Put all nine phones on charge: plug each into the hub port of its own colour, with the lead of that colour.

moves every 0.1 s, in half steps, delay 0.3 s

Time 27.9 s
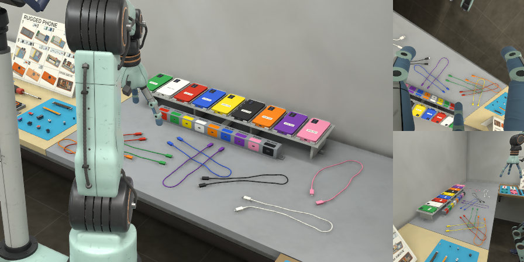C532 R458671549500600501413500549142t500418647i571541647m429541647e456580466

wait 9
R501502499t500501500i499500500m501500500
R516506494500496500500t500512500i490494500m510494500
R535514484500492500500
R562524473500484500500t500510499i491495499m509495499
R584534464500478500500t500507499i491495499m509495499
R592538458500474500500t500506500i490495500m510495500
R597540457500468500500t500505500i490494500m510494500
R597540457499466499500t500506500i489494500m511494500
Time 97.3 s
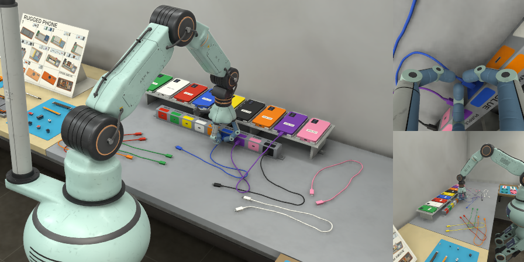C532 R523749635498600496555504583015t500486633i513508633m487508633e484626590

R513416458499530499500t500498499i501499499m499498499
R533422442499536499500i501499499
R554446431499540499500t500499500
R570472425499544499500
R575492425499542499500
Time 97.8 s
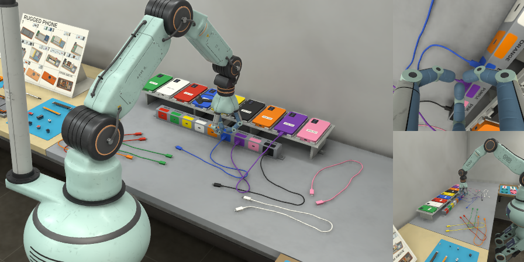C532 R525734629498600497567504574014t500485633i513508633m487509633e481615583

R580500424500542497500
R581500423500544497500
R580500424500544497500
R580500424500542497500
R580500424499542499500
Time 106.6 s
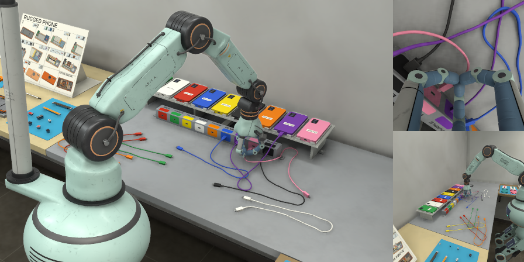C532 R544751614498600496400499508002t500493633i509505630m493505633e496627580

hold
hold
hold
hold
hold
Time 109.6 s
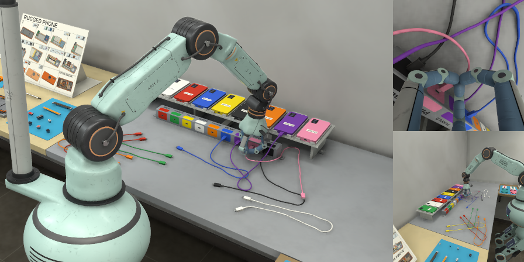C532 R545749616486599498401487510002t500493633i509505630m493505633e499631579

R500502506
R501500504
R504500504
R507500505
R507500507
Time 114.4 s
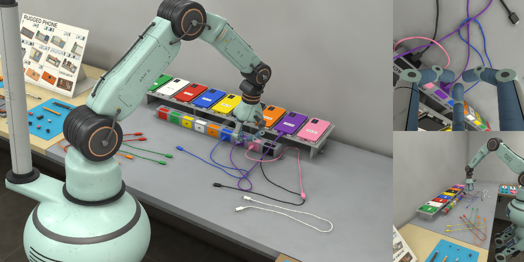C532 R539730607490600500401491514015t500484633i513508632m486508632e491614572

R451530420500506494500
R459550435499506493500
R469562452499506493500
R481552471
R491532484499504499500
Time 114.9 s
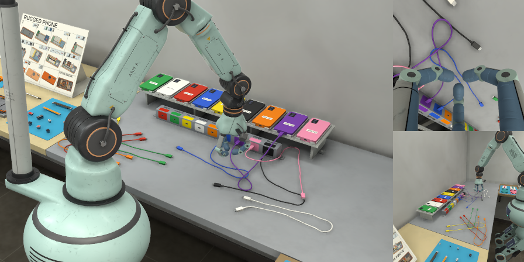C532 R526732585497600500402497520016t500484633i514508632m486508632e481600562

R496516493
R499504499500500500500
R499500501
R500500500
R501504499
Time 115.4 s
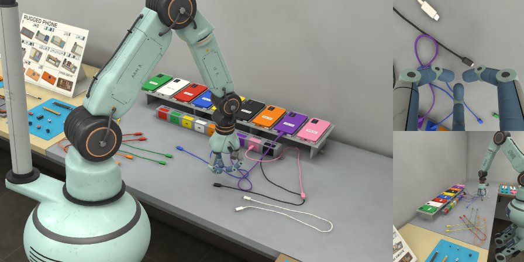C532 R522742579500600500403500523016t500484633i514508632m486508632e484603562

R503522489500504500500
R507542478501508499500
R507554478501510499500
R503554486499510499500
R500540494
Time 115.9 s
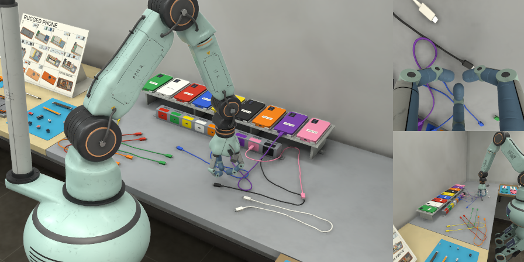C532 R523745578500600500403500525016t500484633i514508632m486508632e486604563

R500528500500502500500
R500512500
R499508499t500498502i496498500m504497500
R497508500
hold
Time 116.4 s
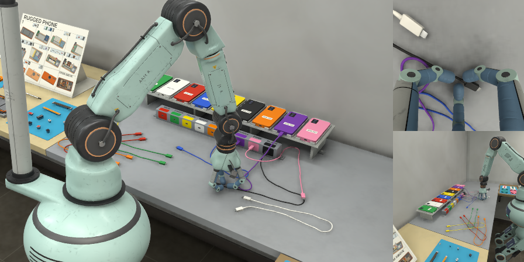C532 R524756575500600500405500530015t500485630i513508632m486508632e494612565

Ri496498500m504498500
Ri496498500m504498500
Ri496498501m504498501
Ri500500501m500500501
Rt500502500i496498497m504498497
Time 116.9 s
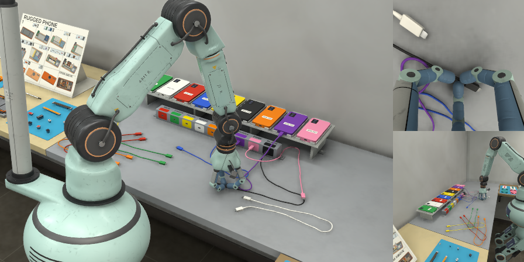C532 R524756575501600500405501530008t500485630i509505632m491505632e494612565

Ri495498497m505498497
hold
R497506500
R497498500
R497490500
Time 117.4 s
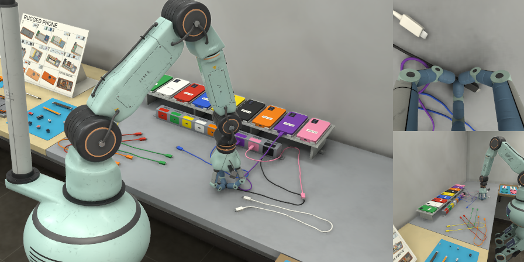C532 R524756575501600500405501530005t500485630i508504632m492504632e494612565

R500482500t500502500
R500476500i495498497
R500472500t500501500
R500472500t500501500m505499497
R500482500
Rt500501500
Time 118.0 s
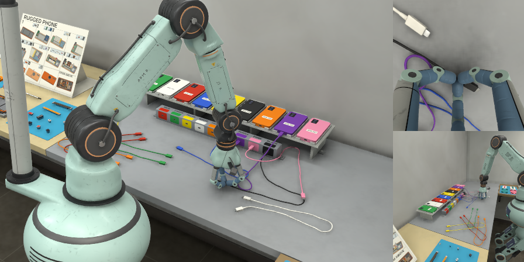C532 R524752575500600500405500530004t500487631i508503632m493503632e492609564

Rm506499497
Ri494498497
R501498501t500501500
R501486510500508500500
R502472523500518500500m506499497
R503450538499534501500t500501500
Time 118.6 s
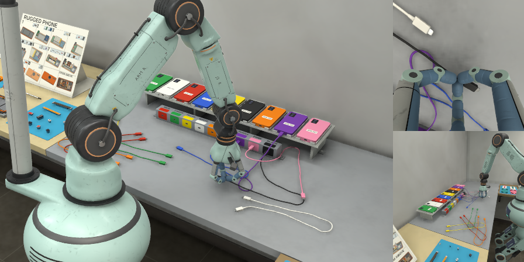C532 R524748575500600500405500530003t500488631i508503632m493502632e489606562

R505430553496550501500
R506428565494564503500
R506438574494572503500m507498496
R508458582496574501500i493498496
R509476592494574500500
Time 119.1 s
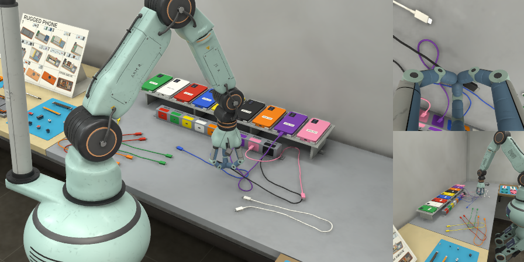C532 R524737583500600499415500553002t500489631i507502633m493502633e482601562

R509492598494576500500
R509500601494576500500t500501500
R509506598493574498500
R512514598493576498500
R518528587494574497500
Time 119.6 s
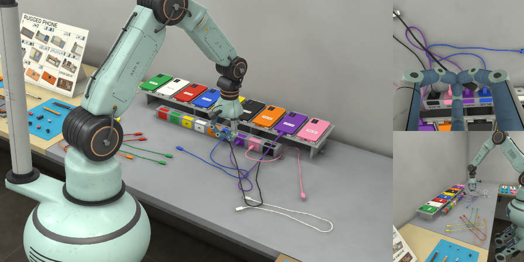C532 R526727607497600495470504595002t500489631i507502633m493501633e479604571

R525536572494568497500
R524528546494550497500
R517518528497530497500
R507508513500514497500
R503502503
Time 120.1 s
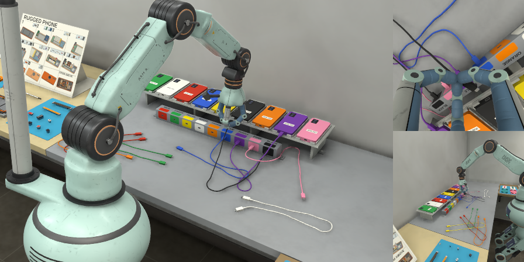C532 R530732632493599491538511592001t500489631i507502633m493501633e485621585

hold
hold
R500500500
hold
R501498504
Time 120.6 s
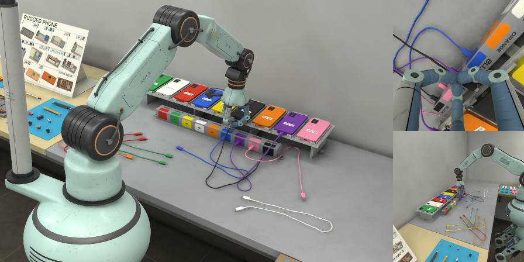C532 R533734635494599490551511585001t500489631i507502633m493501633e487625587

R505494514500502503500
R506496516498502504500
R508500512
R505504506
R506504503
R506502503
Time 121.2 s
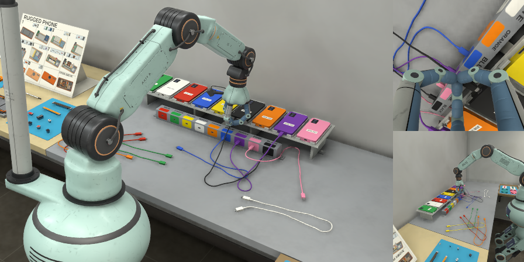C532 R533734637492599490551513585001t500489631i507502633m493501633e487627588

R504498504
R503498506t500502499
R502500509
R504500507
hold
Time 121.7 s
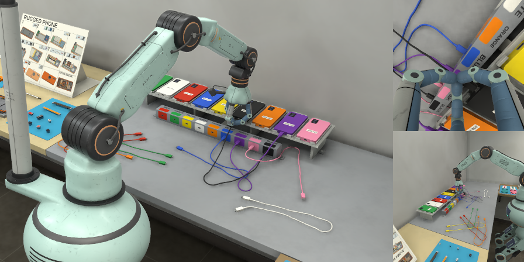C532 R535734638492599490551513585001t500489631i507501633m493501633e488629589

hold
hold
R503500503
R504500504
R505498506
R505498509
